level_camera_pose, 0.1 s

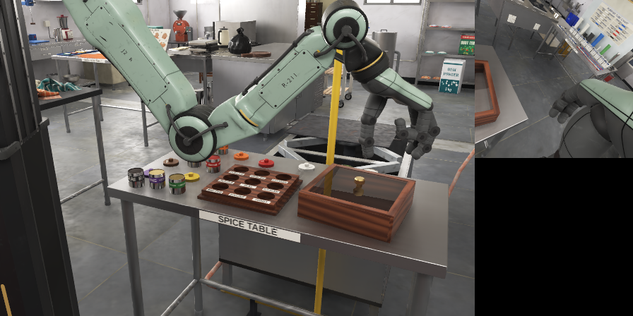R 296 270 752, 0 100 0, 100 0 9, 70, tips 20 11 149, 31 100 150, 8 101 150, -14 49 80. Base. Camera 558, 0 36 93, 100 0 0
R574567438500600500600500509070t500500500i500500500m500500500r500500500 B500500500

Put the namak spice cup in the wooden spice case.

R577570451500600500599500510058t500506500i500497500m500497499r500500499
